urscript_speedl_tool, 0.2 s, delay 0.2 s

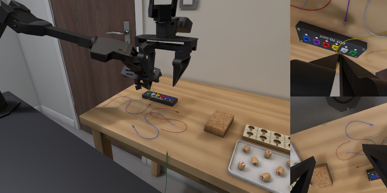R 41 177 436, 1 100 -1, -81 1 59, 66. L 8 302 661, 34 80 50, -85 3 52, 3. Camera 383, -1 46 89, 100 2 0

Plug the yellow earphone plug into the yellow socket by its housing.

speedl(in_tool([0.000, 0.000, 0.000, 0.00, 0.00, 0.00]), a=5) # right
rq_move(0) # right
speedl(in_tool([0.007, -0.006, 0.034, 0.04, -0.42, 0.13]), a=5) # left
rq_move(255) # left
